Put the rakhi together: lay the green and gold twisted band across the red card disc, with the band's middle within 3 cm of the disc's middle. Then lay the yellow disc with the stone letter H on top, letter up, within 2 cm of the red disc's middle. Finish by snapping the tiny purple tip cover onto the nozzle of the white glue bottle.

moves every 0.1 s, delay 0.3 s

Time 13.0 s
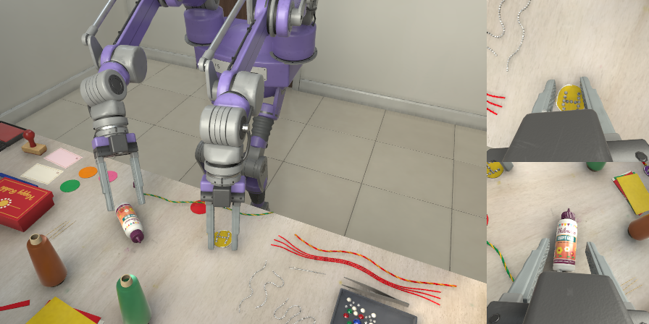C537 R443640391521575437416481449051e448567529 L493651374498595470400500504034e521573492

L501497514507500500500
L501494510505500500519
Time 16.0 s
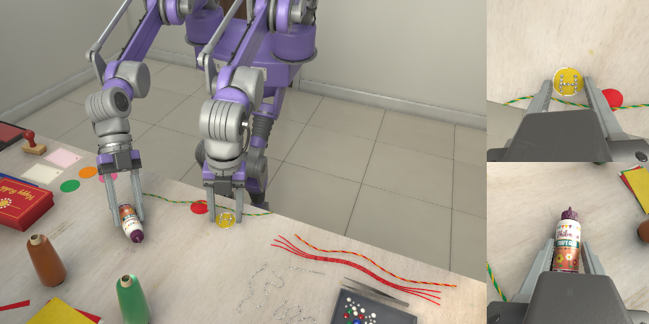C537 R444648387520575437416480450038e449579526 L493652393500600500400500504044e521572492

R500501499500500500495 L500504499500500500504
hold
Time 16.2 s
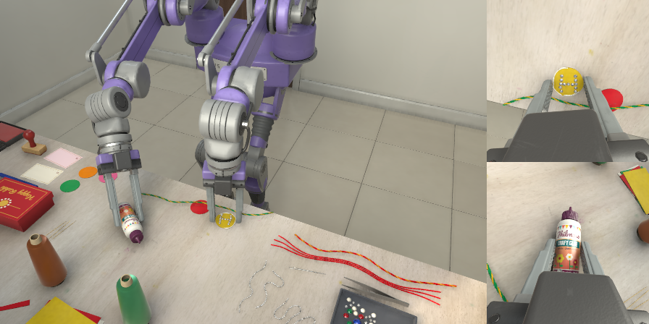C537 R444648387520575437416480450035e449579526 L493652393500600500400500504044e521572492

hold
hold
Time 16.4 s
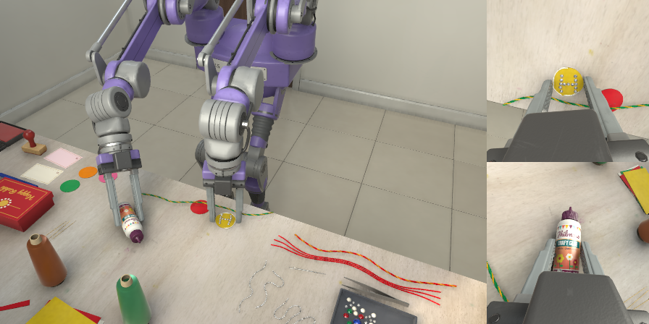C537 R444648387520575437416480450035e449578526 L493652393500600500400500504044e521572492

R500501500500500500504
R500496499 L500502499
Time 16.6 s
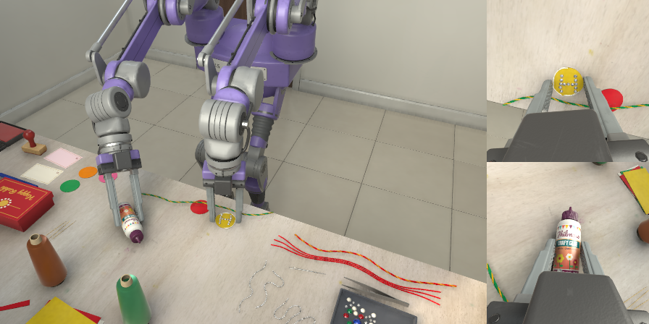C537 R444648387520575437416480450035e449579526 L493652393500600500400500504044e521572492

R500488499 L500497499
R497480503499498499500 L497487502
R493475510497495497500 L490475508
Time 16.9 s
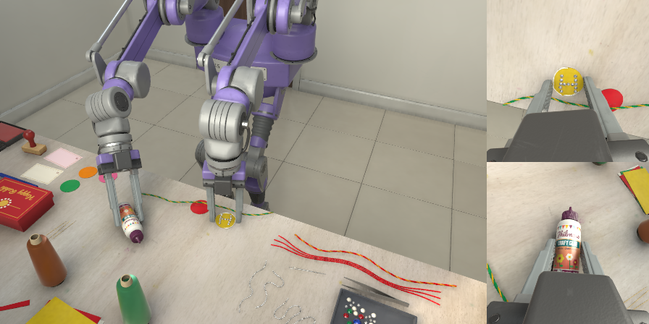C537 R444648387520575437416480450035e449578526 L493652393500600500400500504044e521572492

R487479516495492495500 L481477515
R484488521493489493500 L472492522
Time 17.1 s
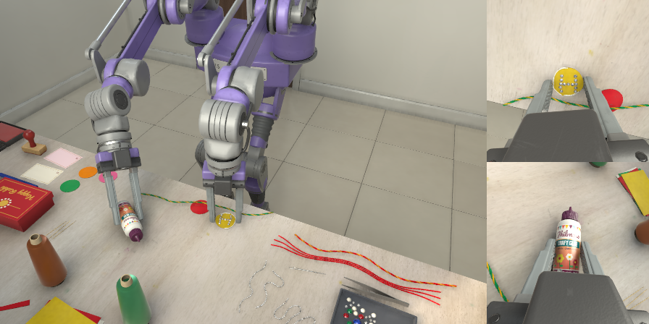C537 R444645386520575437416480450035e449577526 L493651393500600500400500504044e521572492

R482495524492487492500 L471506521
R481497524492486493500 L479514514
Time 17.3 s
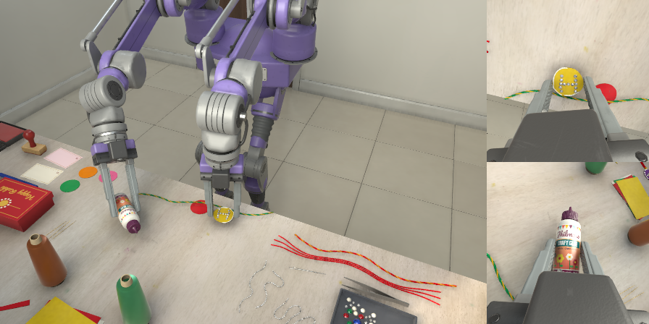C537 R443640388523573436417480447035e448571528 L491646395500600500400500504044e521568493

R482497524493486493500 L489515508
R482498524493487493500 L496512504
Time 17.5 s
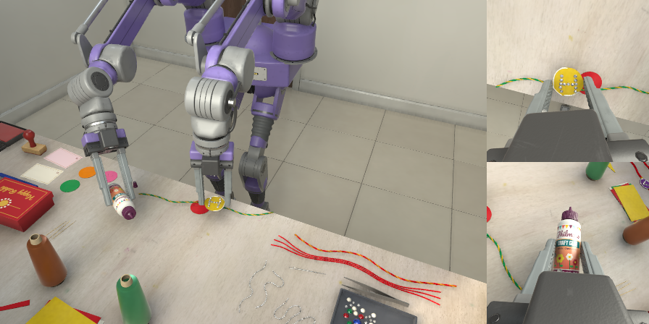C537 R441638392529570435420481444035e444565530 L488644398500600500400500504044e518561496

R482498525492487493500 L499507501
R482498525492487492500
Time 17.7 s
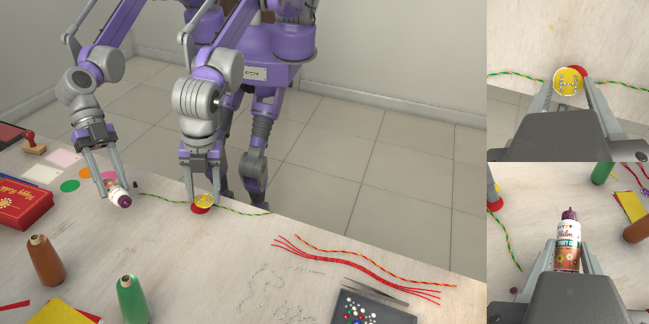C537 R436637398542563434426481435035e439563532 L481647403500600500400500504044e516560498

R481497524492487492500 L500501500
R481498524492487493500
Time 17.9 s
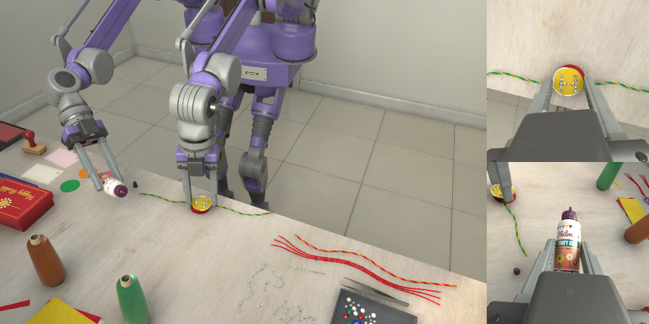C537 R432636404551557436432481429035e435564534 L480649404500600500400500504044e516560498

R484498522493488494500
R488498518495490495500
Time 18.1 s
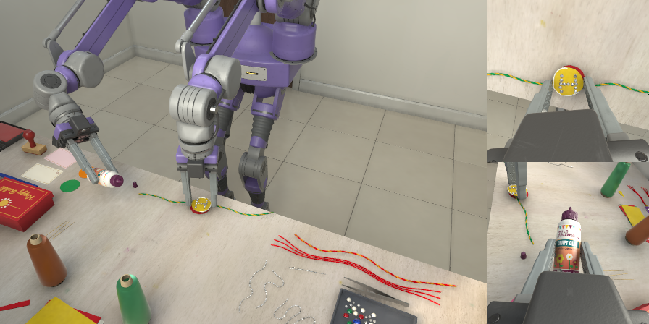C537 R429636408558551437436480426035e430566535 L480650404500600500400500504044e516561497

R492499511497494496500
R496500505
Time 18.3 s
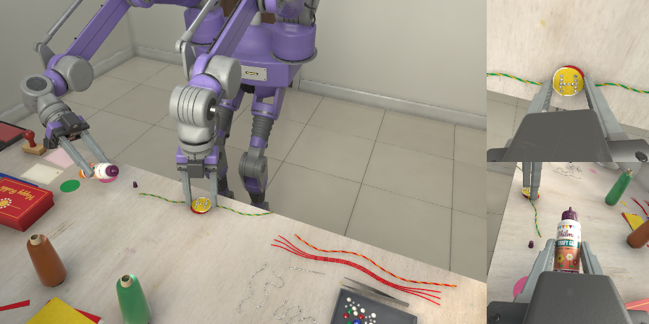C537 R424635414569542441444479420035e426570536 L480650404500600500400500504044e516561497

hold
hold
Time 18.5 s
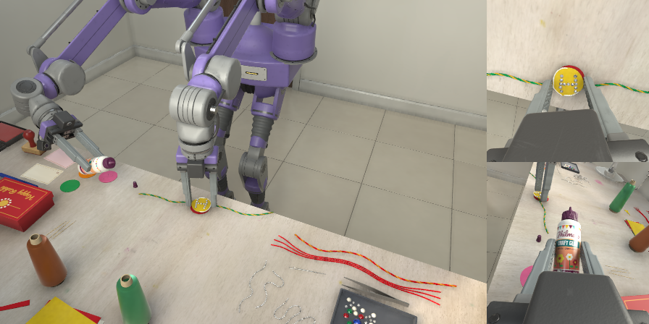C537 R421634419575537445450477417035e423574537 L480650404500600500400500504044e516561497

hold
hold
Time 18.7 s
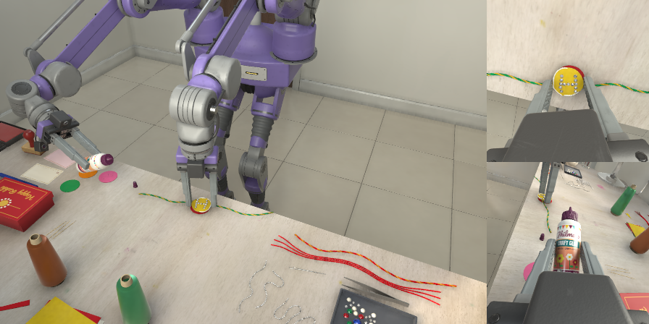C537 R420634420576535446451477416035e422576537 L480650404500600500400500504044e516561497

L500500500500500500510
L500500500500500500508
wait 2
